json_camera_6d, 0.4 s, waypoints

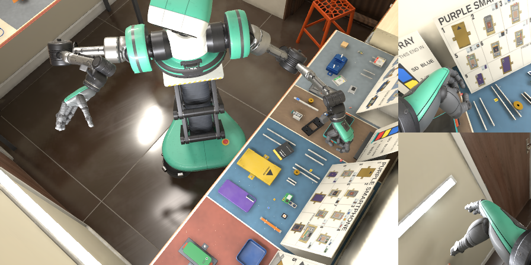R -417 -25 1182, 6 99 -10, -98 8 18, 96, tips 15 -12 123, 21 106 124, 4 106 125, -13 107 122, -28 104 102. L 551 65 1441, -16 65 75, -75 -57 33, 5, tips 18 -32 106, 18 -61 108, 6 -43 74, -10 -40 66, -21 -39 60. Base. Camera 1461, -8 -47 -88
{"right": {"position": [-0.417, -0.025, 1.182], "rotation": [-0.188, -0.091, -0.978, -0.981, 0.075, 0.181], "gripper": 0.096, "thumb": [0.015, -0.012, 0.123], "index": [0.021, 0.106, 0.124], "middle": [0.004, 0.106, 0.125], "ring": [-0.013, 0.107, 0.122], "little": [-0.028, 0.104, 0.102]}, "left": {"position": [0.551, 0.065, 1.441], "rotation": [-0.638, 0.509, -0.578, -0.753, -0.567, 0.333], "gripper": 0.005, "thumb": [0.018, -0.032, 0.106], "index": [0.018, -0.061, 0.108], "middle": [0.006, -0.043, 0.074], "ring": [-0.010, -0.040, 0.066], "little": [-0.021, -0.039, 0.060]}, "base": [0.000, 0.000, 0.000]}

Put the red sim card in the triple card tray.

{"right": {"position": [-0.417, -0.025, 1.182], "rotation": [-0.188, -0.091, -0.978, -0.981, 0.075, 0.181], "gripper": 0.096, "thumb": [0.015, -0.012, 0.123], "index": [0.021, 0.106, 0.124], "middle": [0.004, 0.106, 0.125], "ring": [-0.013, 0.107, 0.122], "little": [-0.028, 0.104, 0.102]}, "left": {"position": [0.621, 0.098, 1.503], "rotation": [-0.629, 0.572, -0.526, -0.774, -0.527, 0.352], "gripper": 0.005, "thumb": [0.018, -0.032, 0.107], "index": [0.018, -0.062, 0.108], "middle": [0.006, -0.043, 0.074], "ring": [-0.010, -0.040, 0.066], "little": [-0.021, -0.039, 0.060]}, "base": [0.000, 0.000, 0.000]}
